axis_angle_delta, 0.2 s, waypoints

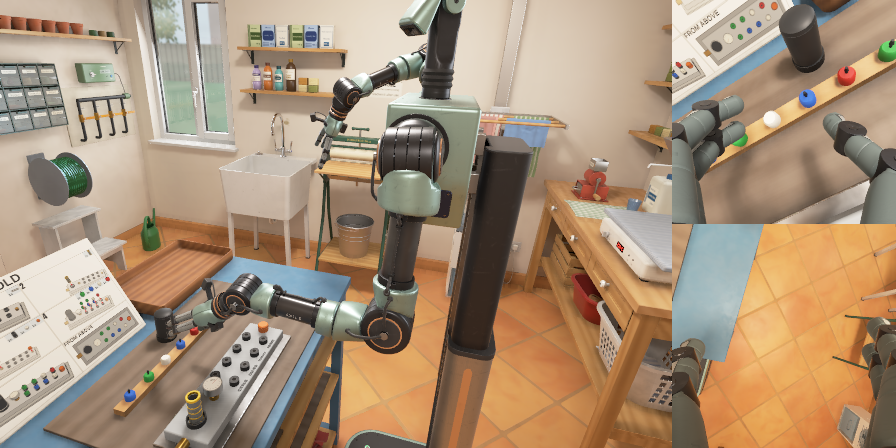R 432 -369 444, 41 -15 -90, 32 -90 29, 126, tips 0 -75 146, 12 74 147, -12 74 147. L 570 251 120, 76 -8 -65, -42 -83 -38, 64, tips 0 41 145, 12 -40 147, -12 -40 146. Base. Camera 14 901 745, 25 -89 -39, -96 -28 3

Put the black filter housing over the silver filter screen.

right position: 0.1 0.0 0.0
left position: 4.1 -2.9 -0.2; rotation: -0.92 -0.06 0.39 16.6; gripper: 6.4; thumb: 0.0 0.1 0.0; index: 0.0 0.0 0.0; middle: 0.0 0.0 0.0
base: 0.0 0.0 0.0
